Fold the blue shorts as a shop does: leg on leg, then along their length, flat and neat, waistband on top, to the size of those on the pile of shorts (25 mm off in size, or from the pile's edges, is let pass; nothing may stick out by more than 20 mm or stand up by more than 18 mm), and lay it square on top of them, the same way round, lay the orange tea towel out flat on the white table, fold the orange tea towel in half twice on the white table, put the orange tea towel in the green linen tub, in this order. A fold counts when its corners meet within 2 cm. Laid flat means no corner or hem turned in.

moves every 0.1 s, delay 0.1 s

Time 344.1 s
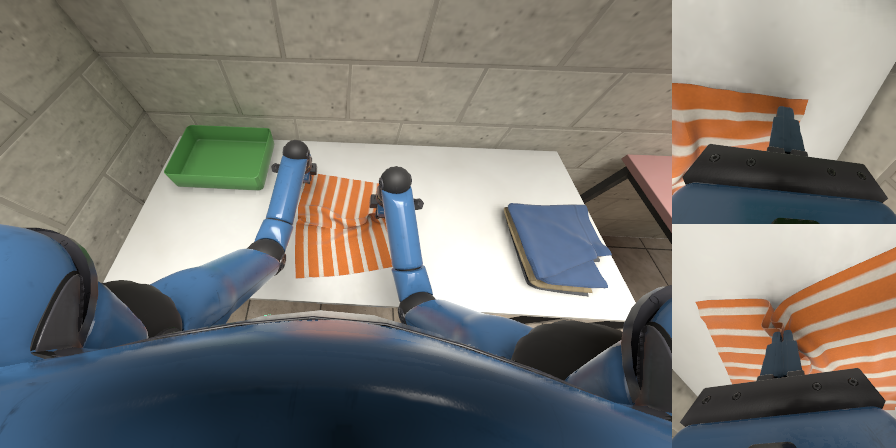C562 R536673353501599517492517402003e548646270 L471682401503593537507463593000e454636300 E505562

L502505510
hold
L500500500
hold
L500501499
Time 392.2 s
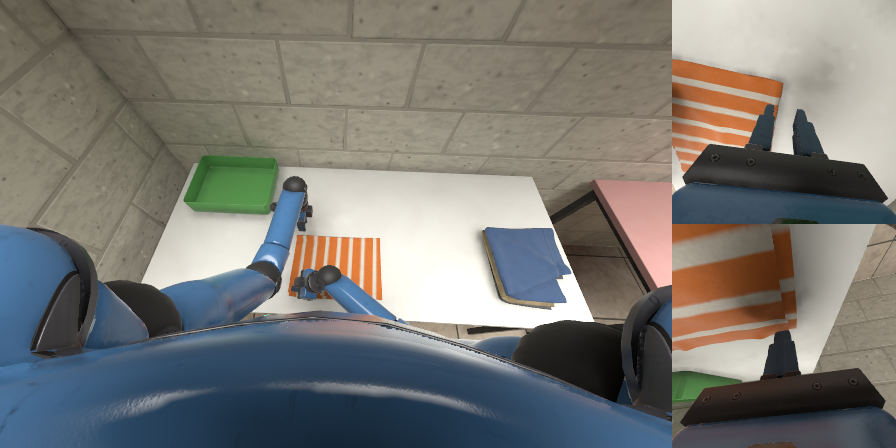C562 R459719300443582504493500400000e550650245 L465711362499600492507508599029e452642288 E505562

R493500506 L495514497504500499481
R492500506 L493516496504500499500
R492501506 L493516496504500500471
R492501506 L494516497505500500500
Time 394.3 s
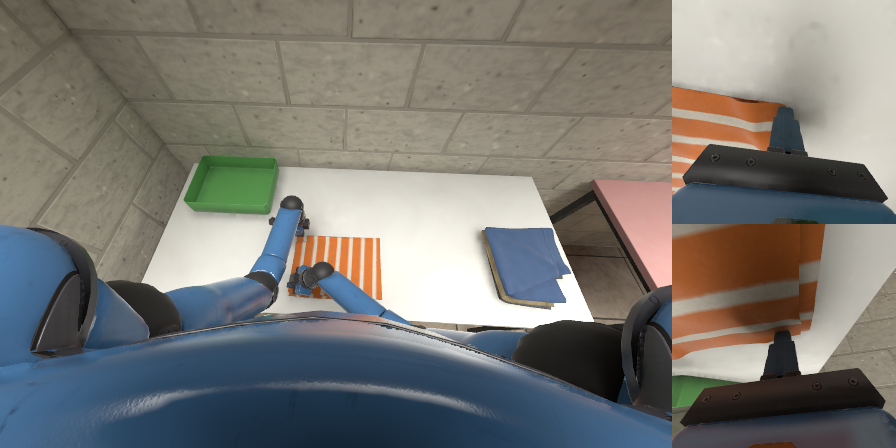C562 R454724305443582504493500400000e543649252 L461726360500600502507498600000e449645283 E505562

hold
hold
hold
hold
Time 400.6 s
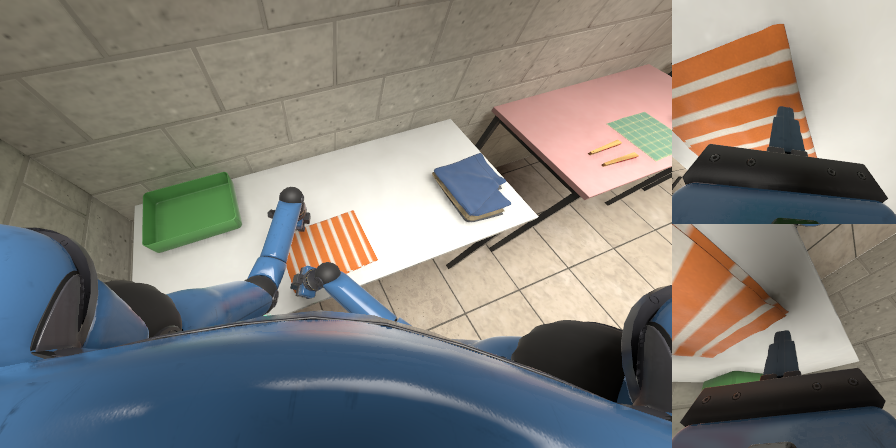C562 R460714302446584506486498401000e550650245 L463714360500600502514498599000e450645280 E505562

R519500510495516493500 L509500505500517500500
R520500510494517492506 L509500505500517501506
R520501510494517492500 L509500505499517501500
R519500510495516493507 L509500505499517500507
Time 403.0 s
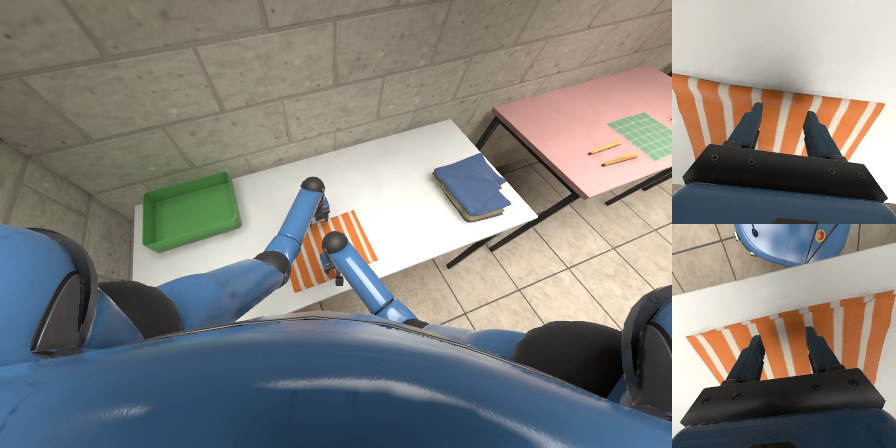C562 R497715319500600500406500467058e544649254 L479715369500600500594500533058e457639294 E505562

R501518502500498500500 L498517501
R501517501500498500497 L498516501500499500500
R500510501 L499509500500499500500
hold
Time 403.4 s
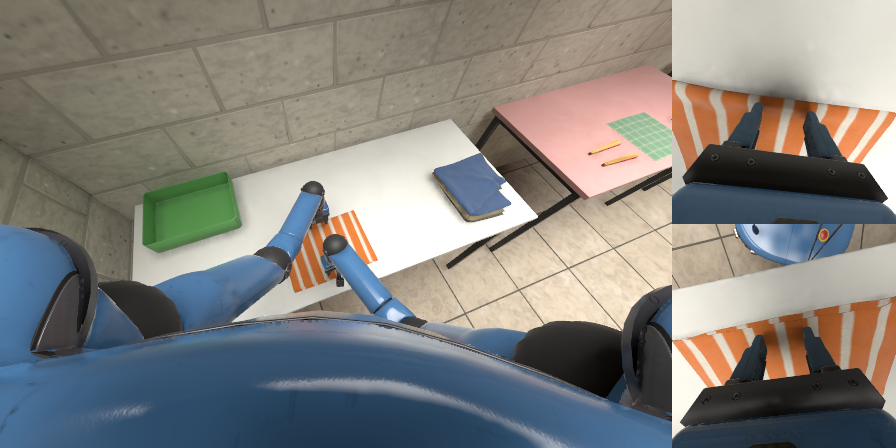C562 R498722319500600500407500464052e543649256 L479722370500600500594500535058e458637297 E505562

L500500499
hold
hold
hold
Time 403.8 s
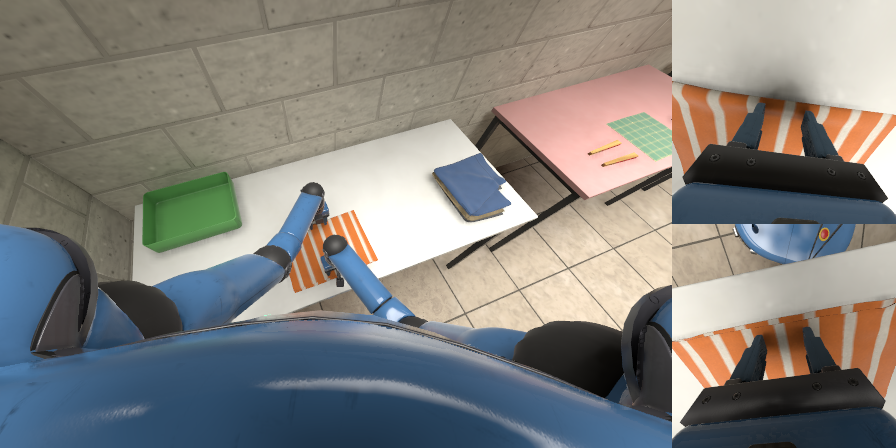C562 R497723320500600500407500464052e543649256 L479723369500600500594500535052e458637297 E505562

R500501500 L500501501
R500503500 L500503501
R500505500 L500505500
R500505499 L500506499
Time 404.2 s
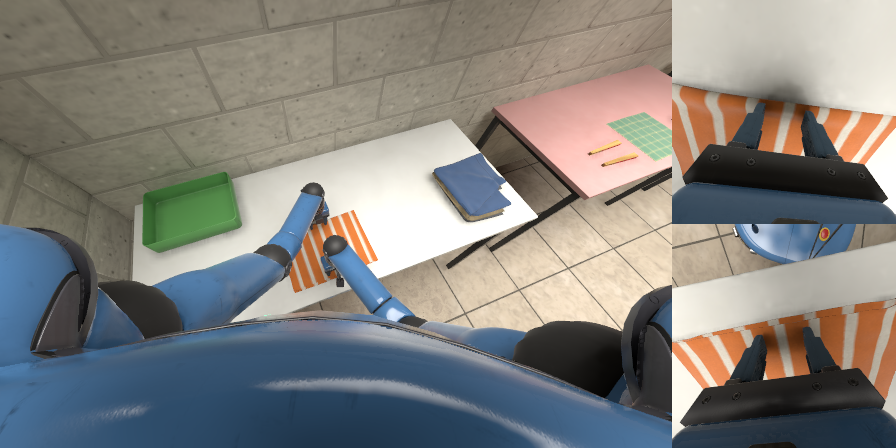C562 R498724320500600500407500464052e543649256 L479724370500600500594500535052e458637298 E505562

R500505499 L500505500
R500505500 L500505500
R500505500 L500505500
R500506500500501500500 L500505500
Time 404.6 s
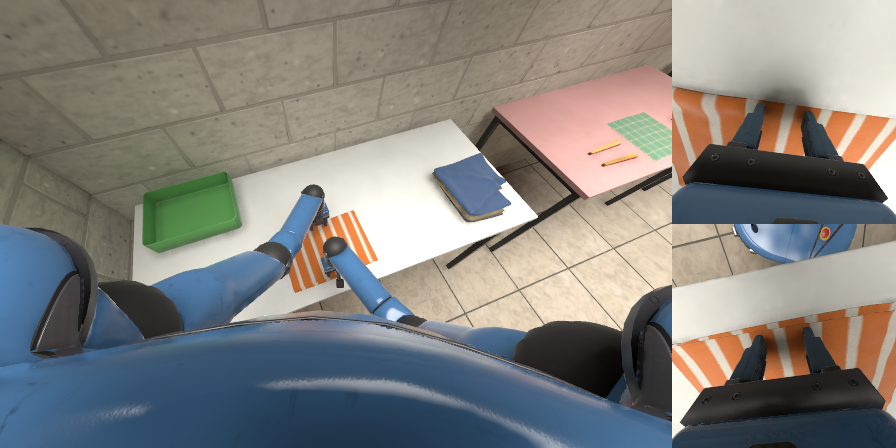C562 R497726320500600500407500464052e543648257 L479726370500600500594500535052e458636299 E505562

R500500500500500500500 L500500500
hold
hold
hold
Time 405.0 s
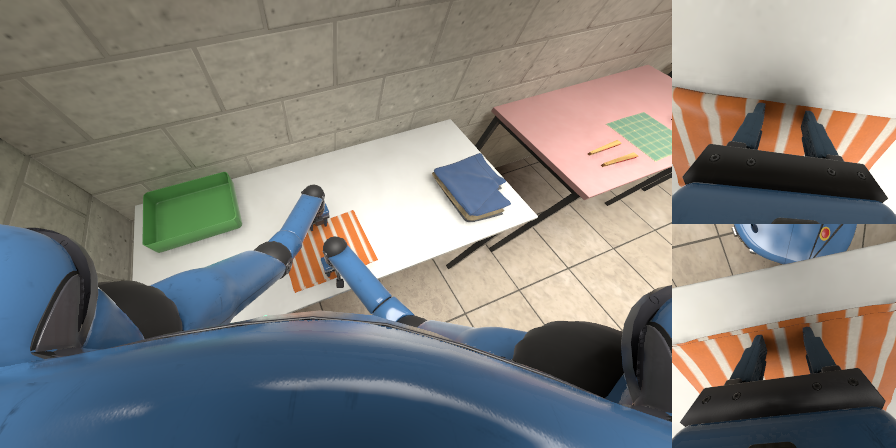C562 R497726320500600500407500464052e543648257 L479726370500600500594500535052e458636299 E505562

hold
hold
hold
L500502500
L500503500
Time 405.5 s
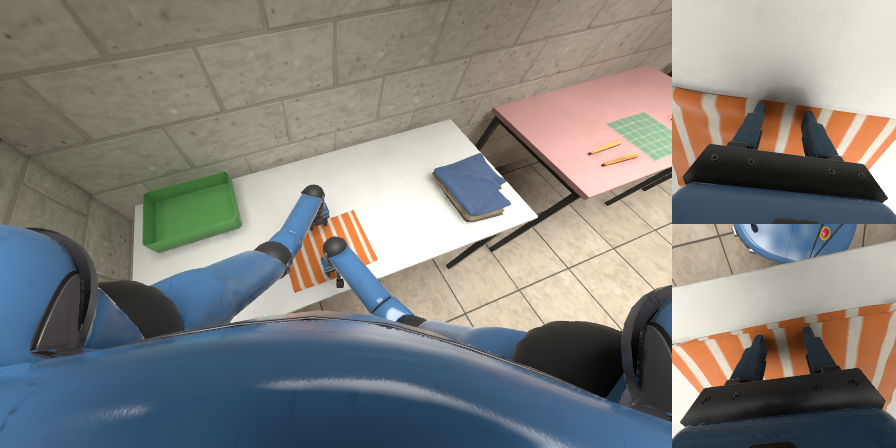C562 R497726320500600500407500464052e543648257 L479726370500600500594500535052e458636299 E505562

L500504500
hold
hold
L499503499500500500494
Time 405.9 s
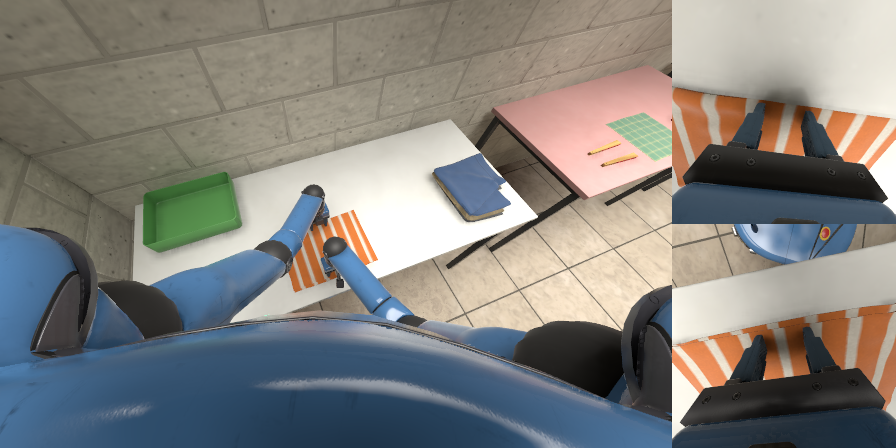C562 R497726320500600500407500464052e543648257 L479726370500600500594500535052e459636300 E505562

hold
L500504499
hold
hold
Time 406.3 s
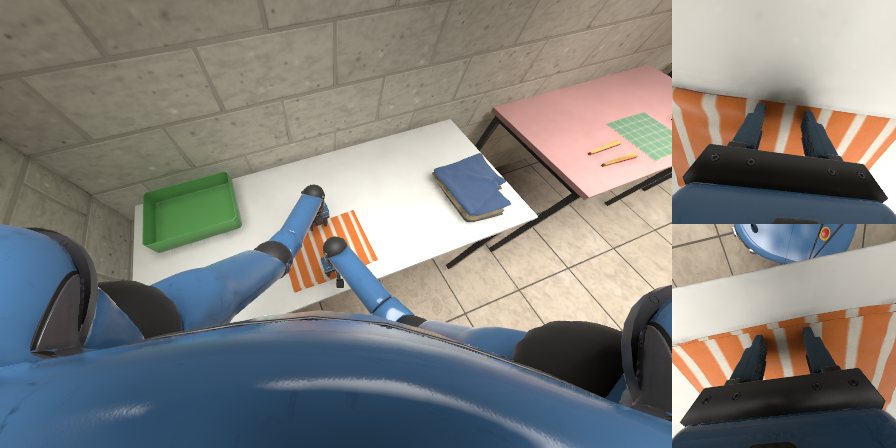C562 R497726320500600500407500464052e543648257 L479726370500600500594500535047e459636300 E505562

hold
L499504499500500500492
hold
L500504498
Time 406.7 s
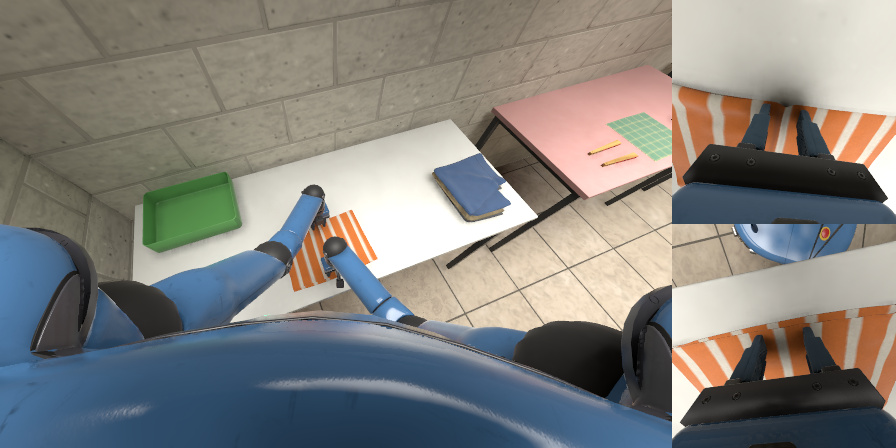C562 R497726320500600500407500464052e543648257 L479726370500600501594500535039e459636300 E505562

hold
L499504498499500500493
hold
L500504498
hold
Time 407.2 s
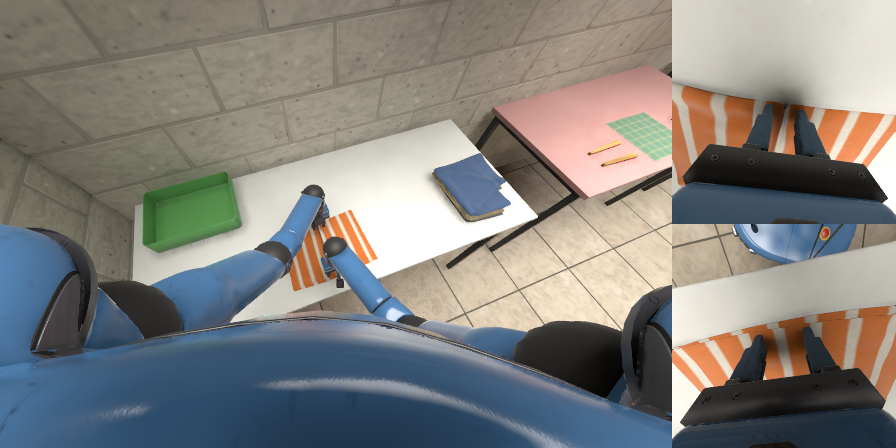C562 R497726320500600500407500464052e543648257 L479726370500600500594500535032e459636300 E505562

L499505498500500501493
hold
L500505497
hold
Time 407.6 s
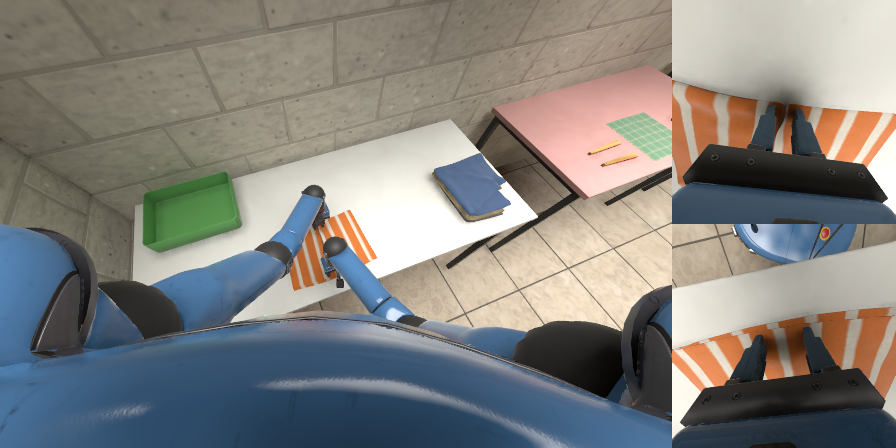C562 R497726320500600500407500464052e543648257 L479726370500600501594500535025e459636300 E505562

L499505498499500500492
L499505497
hold
hold
L499505497500500500491
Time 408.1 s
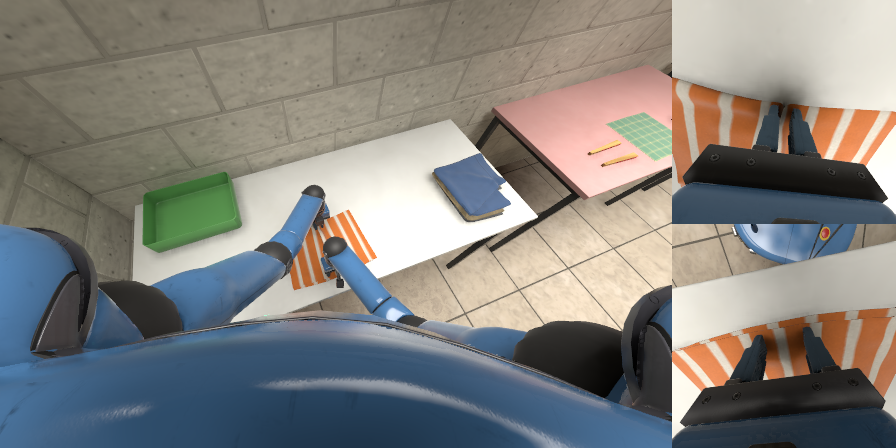C562 R497726320500600500407500464052e543648257 L479726370500600500594500535018e459636299 E505562

L499505497500500500491
L499505497499500500495
L500505498499500500495
L500505498499500500495
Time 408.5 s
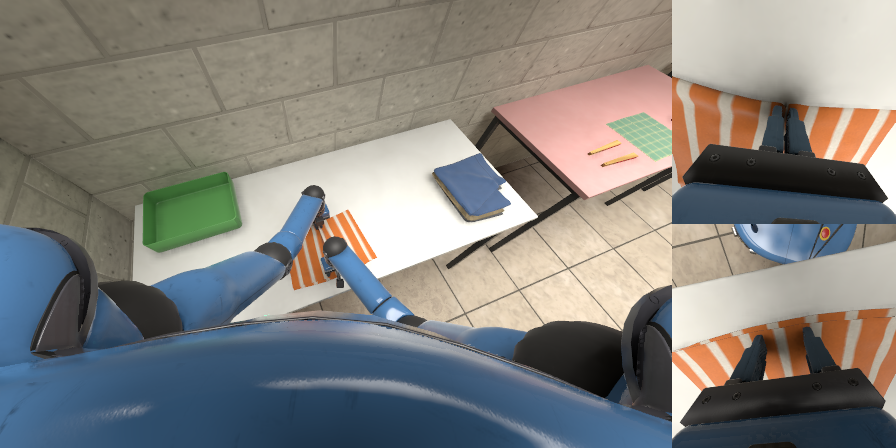C562 R497726320500600500407500464052e543648257 L479726370500600500594500535009e459636299 E505562

hold
hold
L499504498
hold
hold
L500505498
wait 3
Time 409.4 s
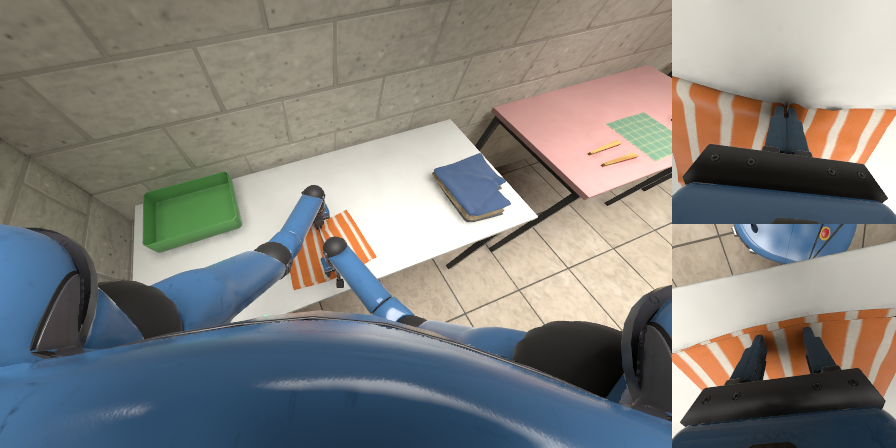C562 R497726320500600500407500464052e543648257 L479726370500600500594500535005e459636299 E505562

hold
R500502500
R500504500
R500505500
R500506500
hold
R501505500500501500494
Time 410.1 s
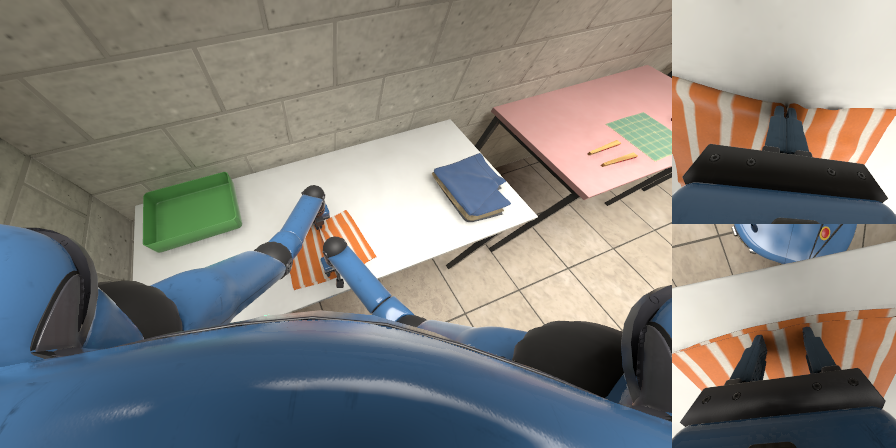C562 R497726320500600500407500464052e542648258 L479726370500600500594500535005e458636300 E505562

hold
R500504500
hold
R501505500
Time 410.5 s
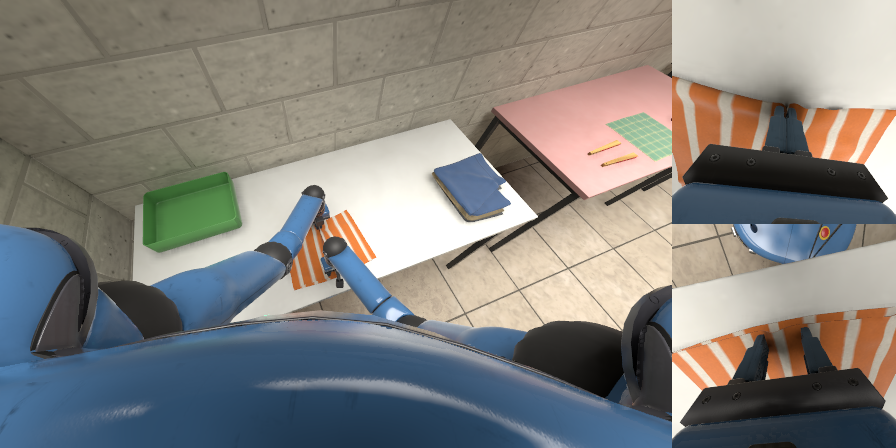C562 R497726320500600500406500465046e543648257 L479726370500600500594500535005e459636299 E505562

hold
R501505500500500500493
hold
R501505501500500500497
hold
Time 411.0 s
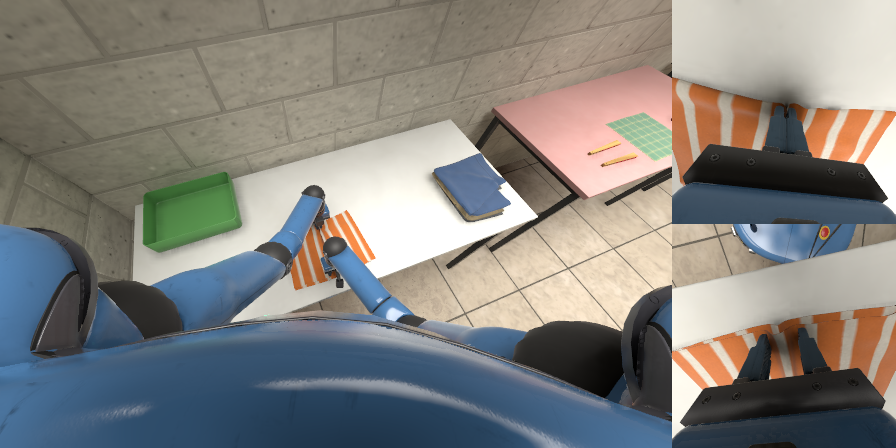C562 R497726320500600500406500465040e543648257 L479726370500600500594500535005e459636300 E505562

R501504500500500500495
hold
hold
R500505500
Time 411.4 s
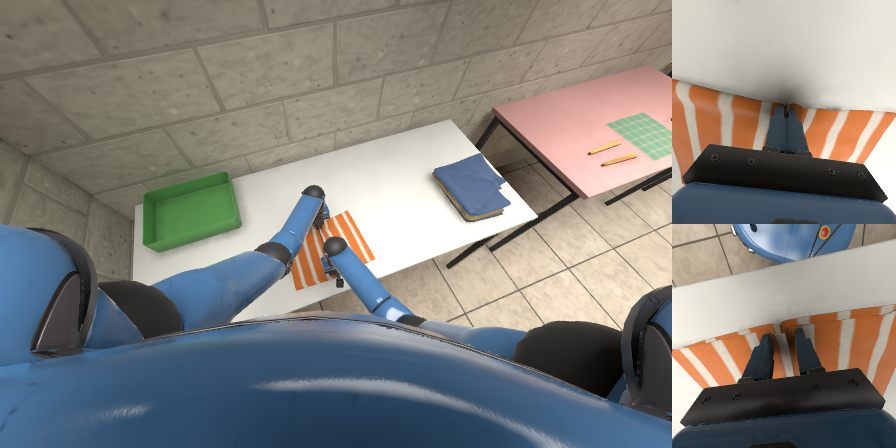C562 R497726320500600500406500465032e543648257 L479726370500600500594500535005e459636299 E505562

R500505501500500499493
hold
R501504500500500500500
hold
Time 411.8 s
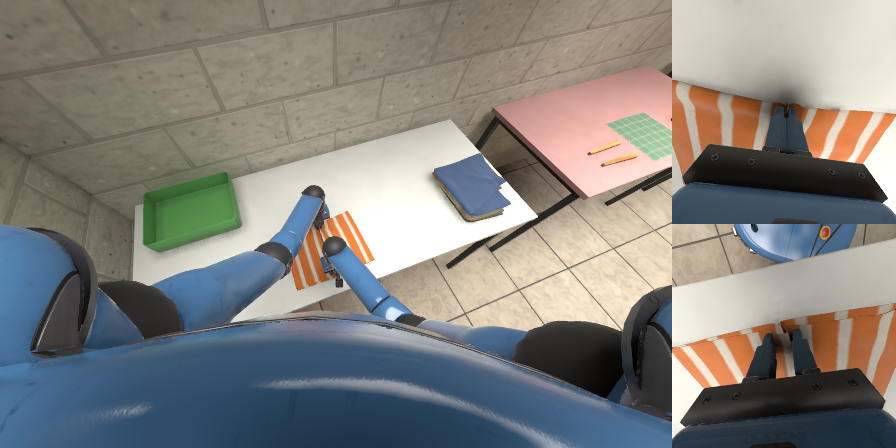C562 R497726321500600500406500465025e542648258 L479726370500600500594500535005e459636300 E505562

R501504501500500500491
hold
R501505500
hold
R501504500500500500492
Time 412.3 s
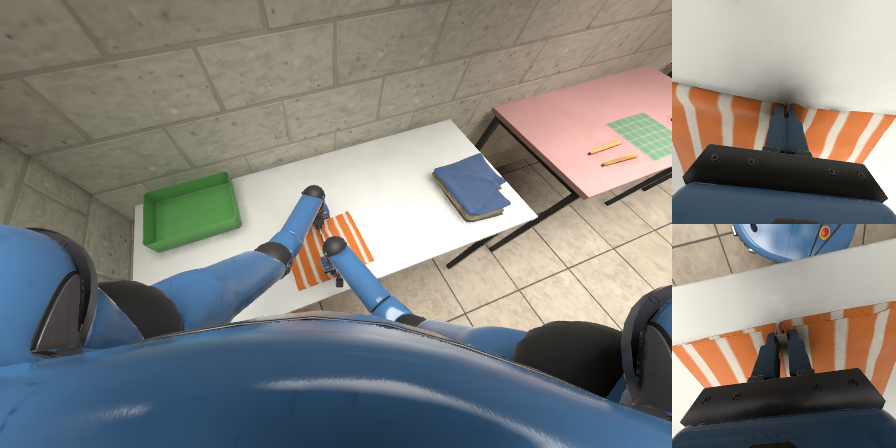C562 R497726321500600500406500465017e542648258 L479726370500600500594500535005e459636300 E505562

R501504501500500500492
R501505501500500500494
R501504500500500500494
R501504500500500500494
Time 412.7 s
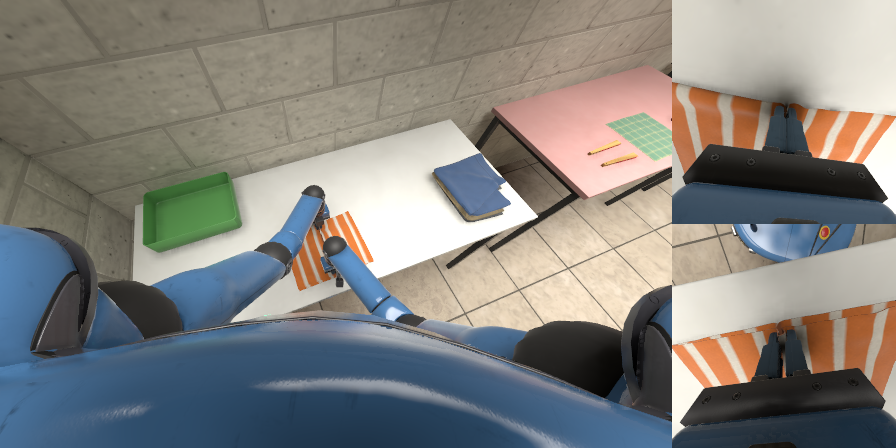C562 R497726321500600500406500465011e542648258 L479726370500600500594500535005e459636300 E505562

R501504501500500500494
R501505500500500500495
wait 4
R501504500
hold
hold
R501502500500500500510
R500501501500500500517
R499499504
R498498506
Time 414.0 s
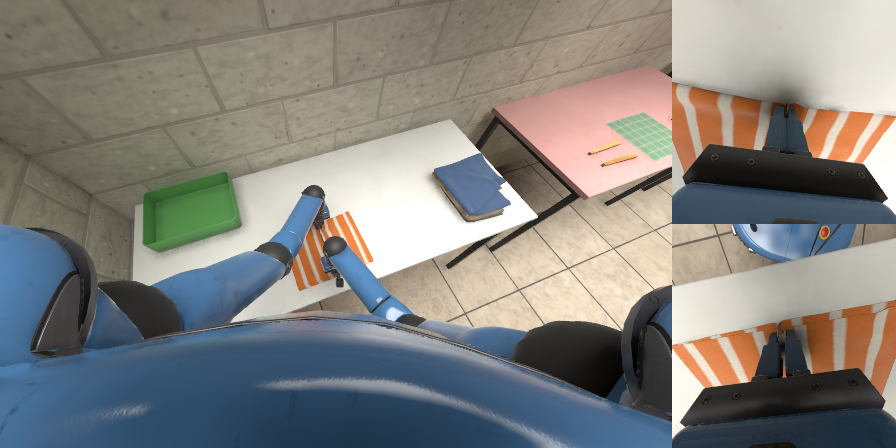C562 R497726321500600500406500465011e542648257 L479726370500600500594500535005e459636299 E505562

R497499508
R497500508
R497500507
R498501505
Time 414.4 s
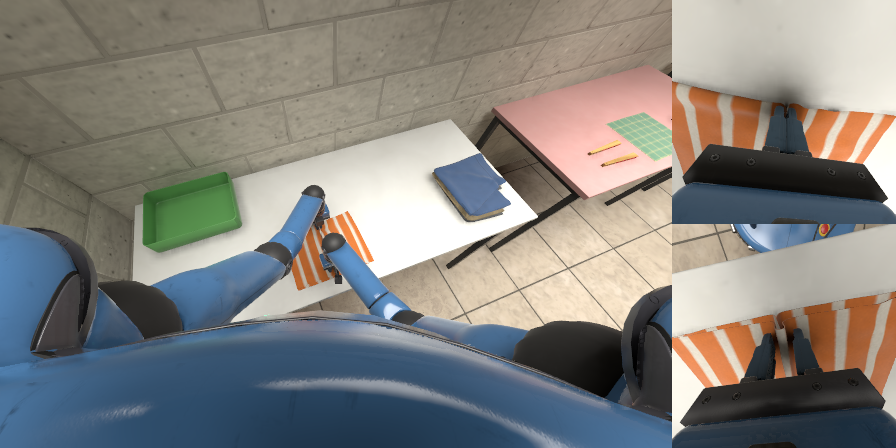C562 R496725323500600500406500465028e541648260 L479726369500600500594500535005e459636299 E505562

R499501503
hold
R500500501
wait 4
R500501502
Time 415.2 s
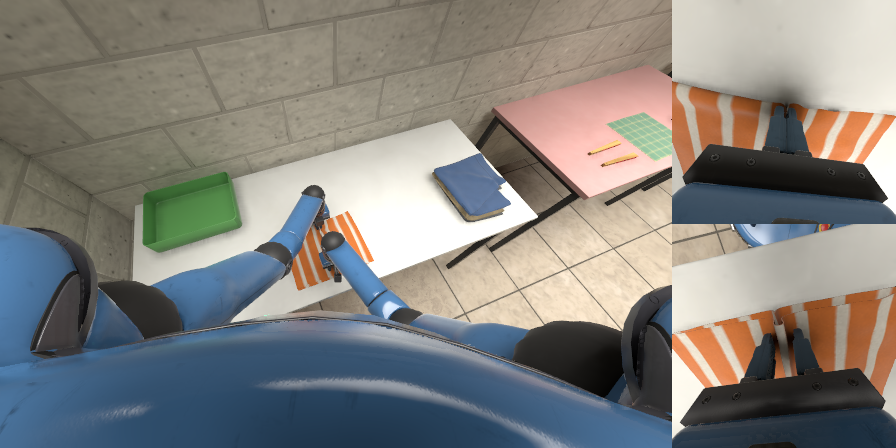C562 R496725324500600500406500465028e540647261 L479726369500600500594500535005e459636299 E505562

hold
hold
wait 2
R500502501
R500503501
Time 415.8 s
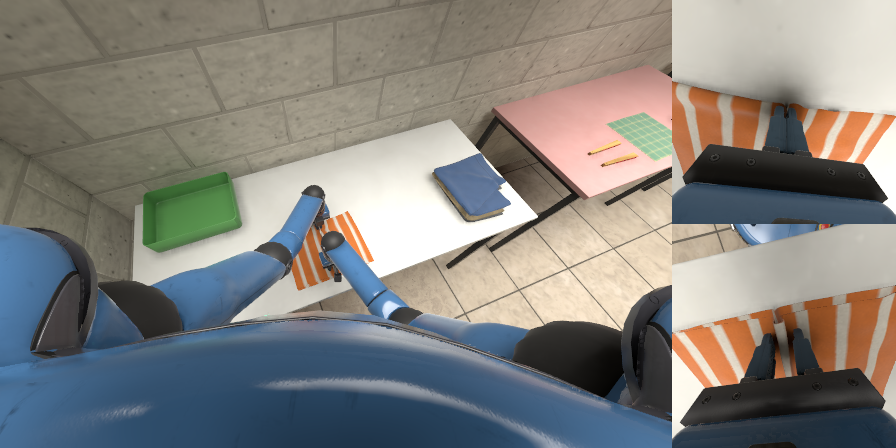C562 R496726325500600500406500465028e540647261 L479726369500600500594500535005e459636299 E505562

hold
R500503500
hold
R500502500500500500511
hold
R500502499500500500522
R501502498
R501503498499500500529
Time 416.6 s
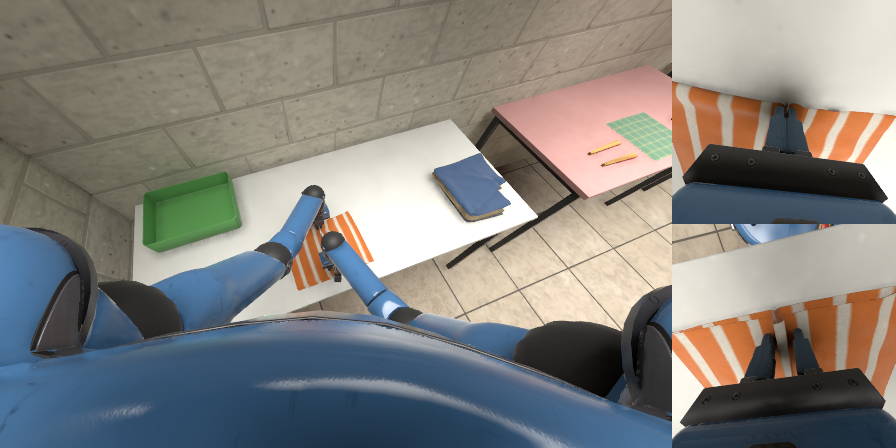C562 R495726325500600500406500465032e540647261 L479726370500600500594500535005e459636299 E505562

R501502498
R501502498500500500511
R501503498 L499505499500500501500
hold
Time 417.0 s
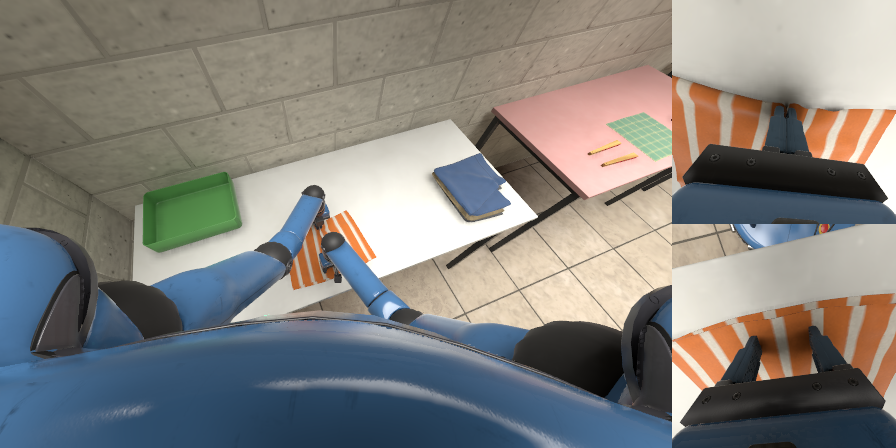C562 R496726324500600500406500465071e540647261 L479726370500600500594500535005e459636299 E505562

hold
hold
hold
R502496499
R502490498
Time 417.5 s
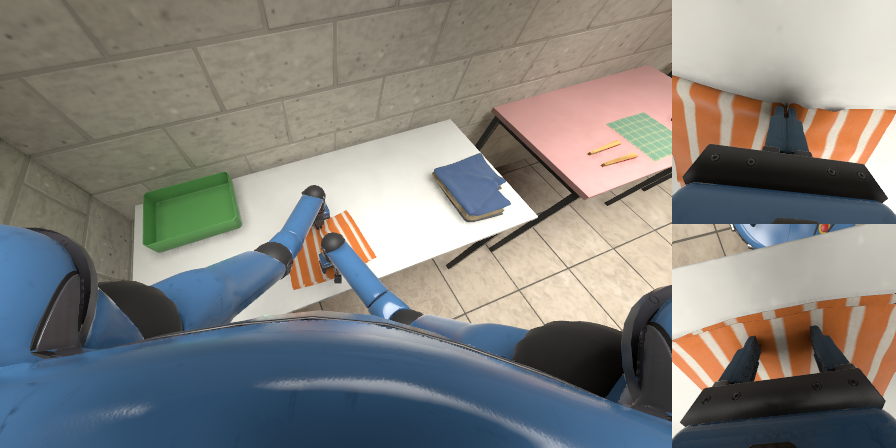C562 R496726324500600500406500465071e540648261 L479726370500600500594500535005e459636299 E505562

R501488499
R501489499500500499478
R501494498
R501499496499500500465
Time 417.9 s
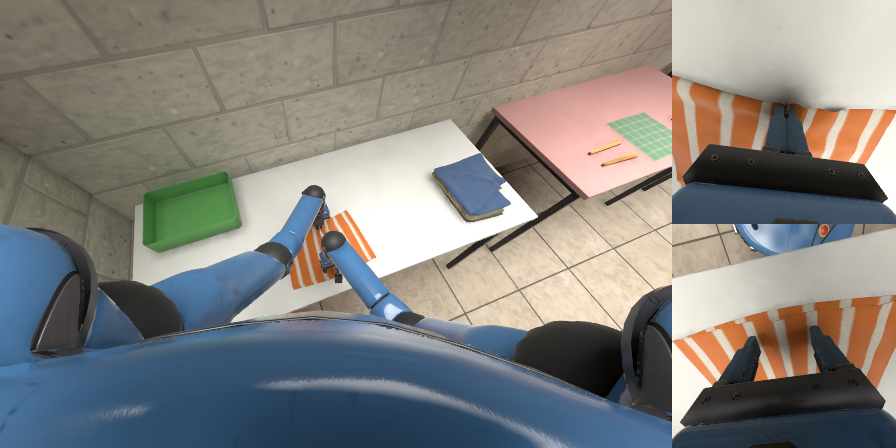C562 R496721323500600501406500465071e542648259 L479726370500600500594500535004e459636299 E505562

R502503495
R502503496
R501502498
hold
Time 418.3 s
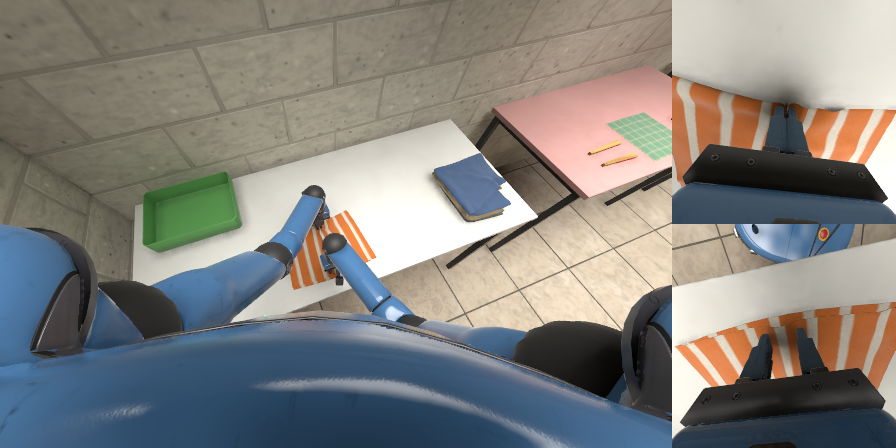C562 R497722321500600500406500465036e543648257 L479726370500600500594500535004e459636299 E505562

hold
R497504500500500500504
R495507500
hold
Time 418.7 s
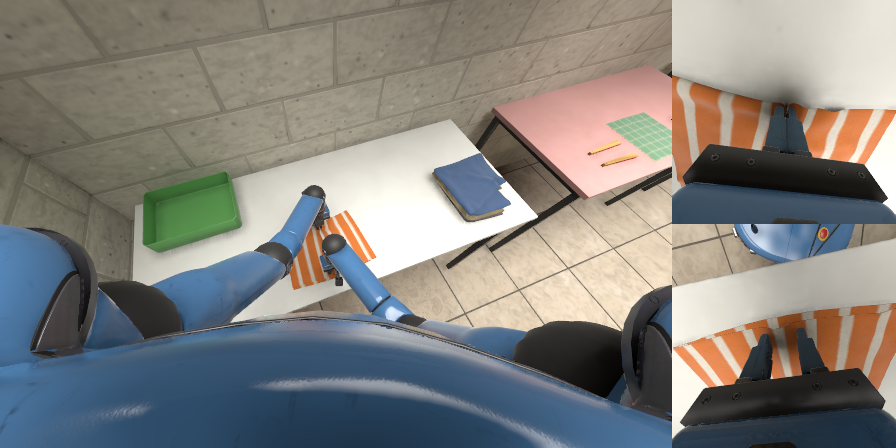C562 R496723320500600500406500465037e542648257 L479726370500600500594500535004e459636299 E505562

R499501501
hold
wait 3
R500502501
R500504501
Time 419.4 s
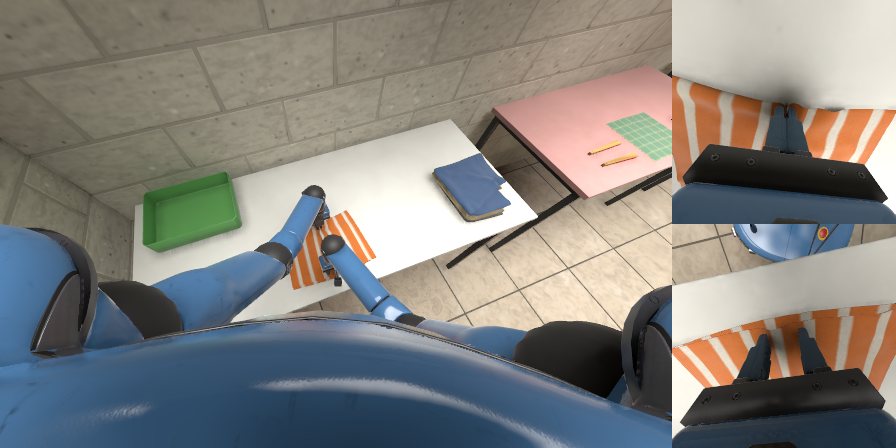C562 R496723321500600500406500465040e542648258 L479726370500600500594500535004e459636299 E505562

R500505501
R500506501
R500506501
R500506501
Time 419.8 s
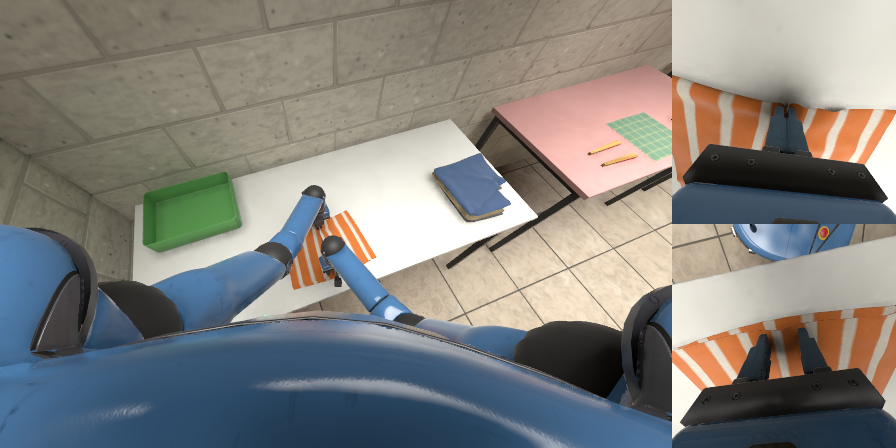C562 R496726321500600500406500465040e542648258 L479726370500600500594500535004e459636299 E505562

R500506501
R500500500 L500500501
hold
hold
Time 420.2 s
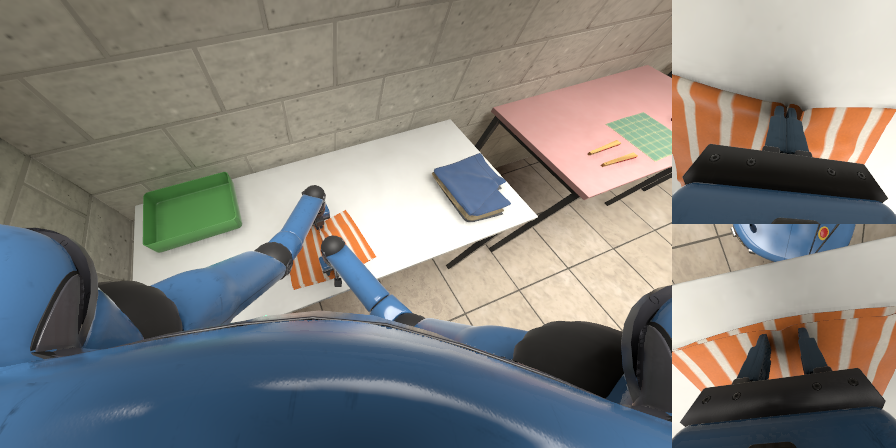C562 R496726320500600500406500465040e541648258 L479726370499600500594500535004e459636299 E505562

hold
hold
hold
hold
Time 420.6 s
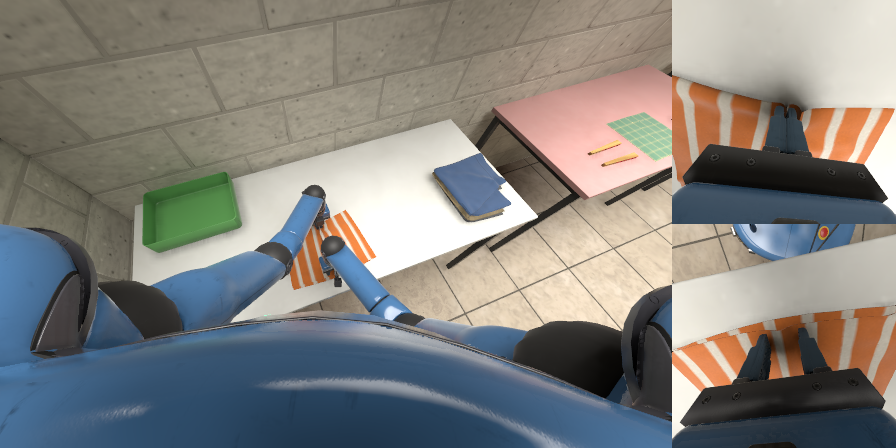C562 R496726320500600500406500465040e542648258 L479726369499600500594501535004e459636299 E505562

R500502500
R500504500
R500505500
L500501500
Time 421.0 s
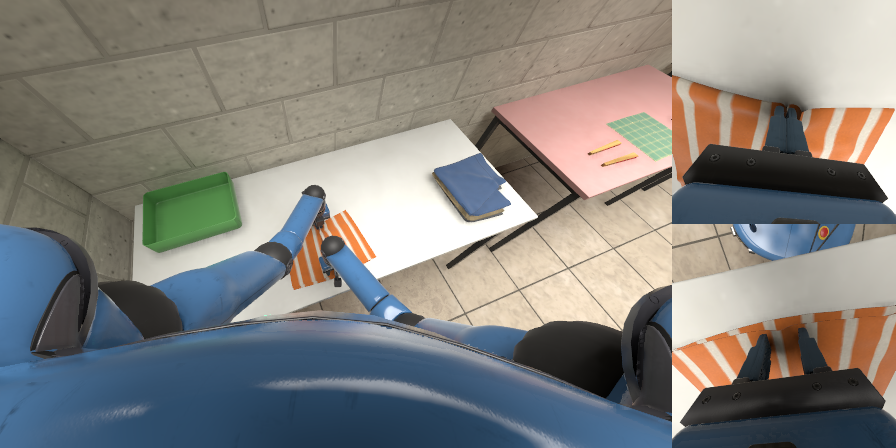C562 R496726321500600500406500465040e541648258 L479726369499600500594501535004e459636299 E505562

hold
R500504500501500500494
hold
hold
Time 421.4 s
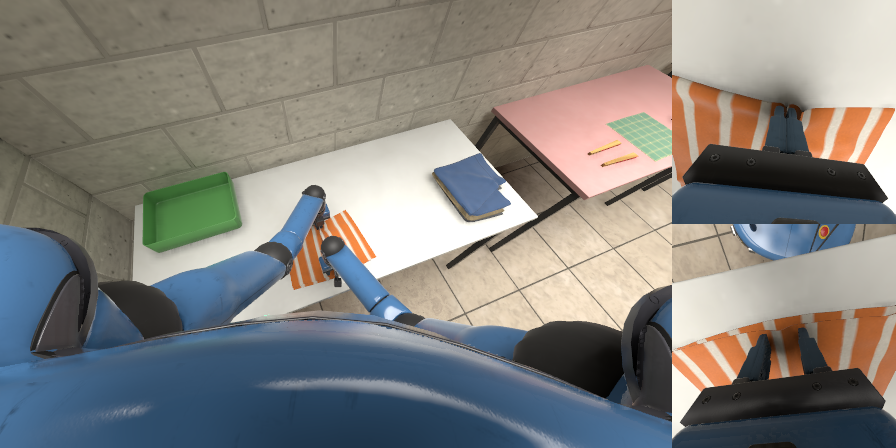C562 R496726321500600500406500465040e541648258 L479726369499600500594501535004e459636299 E505562

hold
R500504500500500500493
R500504501
R501504501500500500494
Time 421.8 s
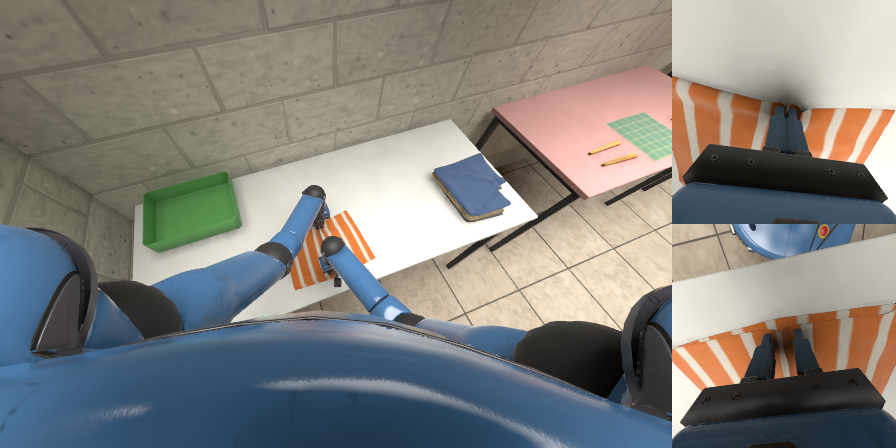C562 R496726321500600500406500465028e542648258 L479726369499600500594500535004e459636299 E505562

hold
R500504501500500500493
hold
R501504501500500500492
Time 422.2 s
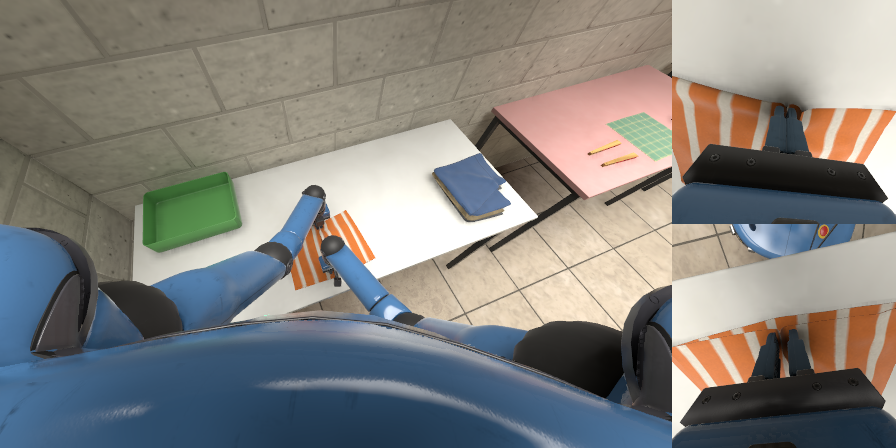C562 R495726321500600500406500465016e541648259 L479726370499600500594500535004e459636299 E505562

R500504501500500500492
hold
hold
R500504501501500500495
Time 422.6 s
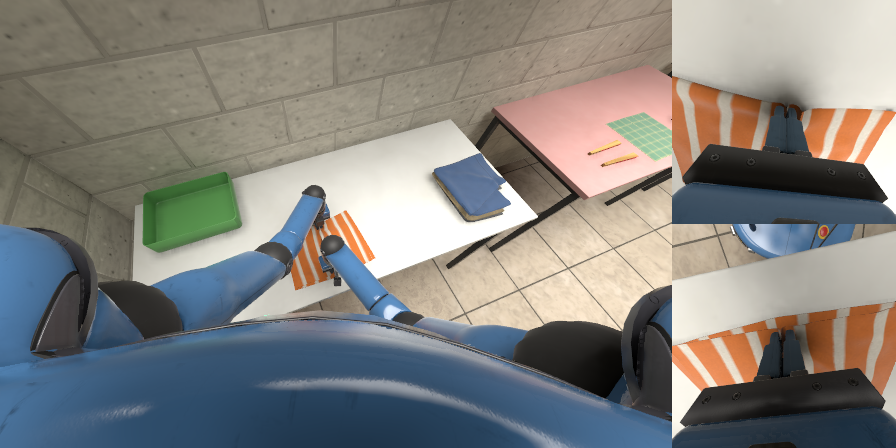C562 R495726321500600500406500465008e541648259 L479726370499600500594500535004e459636299 E505562

hold
R500503500
hold
hold
R500504500
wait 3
